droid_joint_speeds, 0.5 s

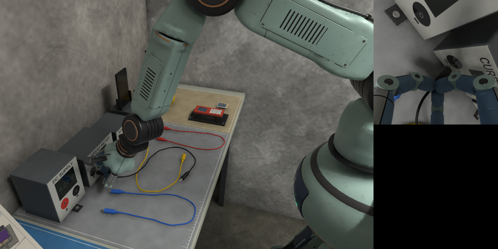R joints -9 55 101 36 -17 39, 619 63 42, 57 -7 -82, 30 -91 29, 1, tips 0 -9 133, 7 4 130, -7 7 134. Torso joints 316. Base. Camera 210 597 625, 25 -80 -54, -95 -30 0

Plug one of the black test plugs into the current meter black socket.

[-0.02, 0.08, 0.08, -0.41, -0.43, 0.44, 1.00, 0.000, 0.000, 0.000, 0.000, 0.000, 0.000, 0.002, -0.001, 0.000, 0.000, -0.001, 0.000, 0.000]
